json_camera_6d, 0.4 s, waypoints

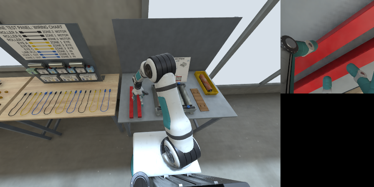R -21 34 967, 0 60 80, -100 5 -4, 71, tips 0 -39 147, 112 -36 129, 27 37 150, -27 37 150, -112 -37 129. Base. Camera 886, 0 -60 -80
{"arm": {"position": [-0.021, 0.034, 0.967], "rotation": [0.063, 0.798, -0.599, -0.998, 0.051, -0.037], "gripper": 0.071, "thumb": [0.000, -0.039, 0.147], "index": [0.112, -0.036, 0.129], "middle": [0.027, 0.037, 0.150], "ring": [-0.027, 0.037, 0.150], "little": [-0.112, -0.037, 0.129]}, "base": [0.000, 0.000, 0.000]}

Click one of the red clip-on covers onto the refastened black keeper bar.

{"arm": {"position": [-0.020, 0.046, 0.983], "rotation": [0.063, 0.798, -0.599, -0.998, 0.051, -0.037], "gripper": 0.060, "thumb": [0.000, -0.038, 0.147], "index": [0.112, -0.036, 0.129], "middle": [0.022, 0.031, 0.147], "ring": [-0.022, 0.031, 0.146], "little": [-0.112, -0.036, 0.129]}, "base": [0.000, 0.000, 0.000]}
